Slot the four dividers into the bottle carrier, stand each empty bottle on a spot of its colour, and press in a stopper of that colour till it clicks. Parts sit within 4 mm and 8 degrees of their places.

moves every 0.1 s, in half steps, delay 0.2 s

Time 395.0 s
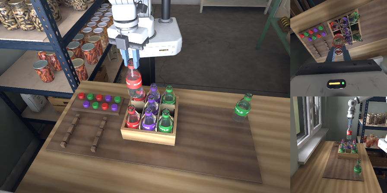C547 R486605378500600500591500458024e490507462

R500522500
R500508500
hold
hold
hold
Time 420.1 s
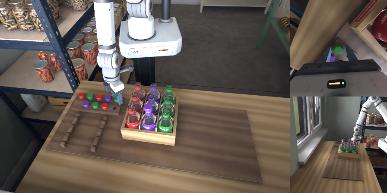C547 R462671404500600500557500418040e472526436

hold
R500498500
R500486500
R500468500
R500436500
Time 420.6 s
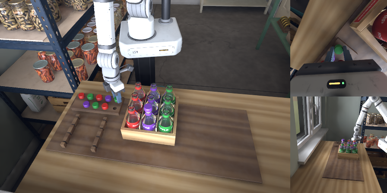C547 R462670404500600500557500418028e472525437

R501410498
R509394492
R520392482
R535398467
R551408454501500498500
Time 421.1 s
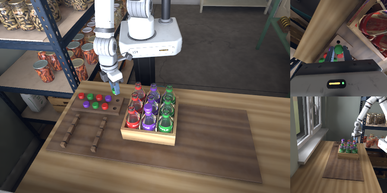C547 R463650403500600499557500418028e479512453

R564424444
R573438436
R578450430
R582460428
R584468426
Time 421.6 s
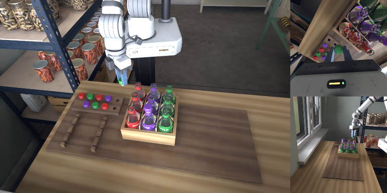C547 R480628387500600500557500418028e488509458

R585476425
R586482423
R586488423
R584496426
R577508431
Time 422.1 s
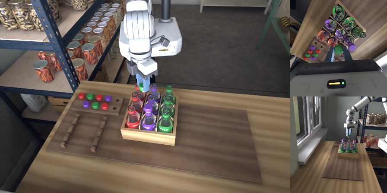C547 R500622370500600501557501418028e497515447

R556520450
R531528471
R512522489
R503512497
hold
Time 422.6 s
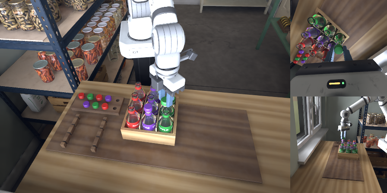C547 R515626356500600500557500418028e503523437

R499502502
hold
hold
R502508501
R500518503
R502528501
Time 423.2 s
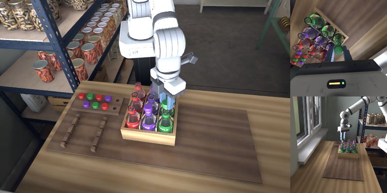C547 R515627356500600500557500418028e503524436

R500532500
R499532502
R499530502
R500524500
R500524500
